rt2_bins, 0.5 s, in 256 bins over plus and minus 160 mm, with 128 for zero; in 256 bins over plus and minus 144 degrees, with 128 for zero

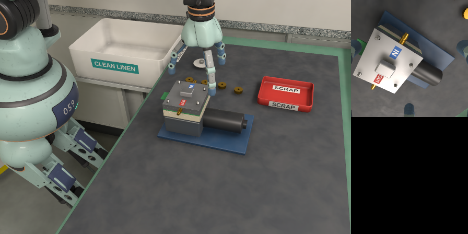R 482 -9 162, 1 0 -100, 100 -5 1, 140, tips 0 -79 147, 67 39 147, -68 39 147. Base. Camera 595 -674 603, -21 73 -66, 97 23 -6

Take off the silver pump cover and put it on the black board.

0 111 102 128 128 128 126 3 128 128 128 128 128 128 128 128 128 128 128 128
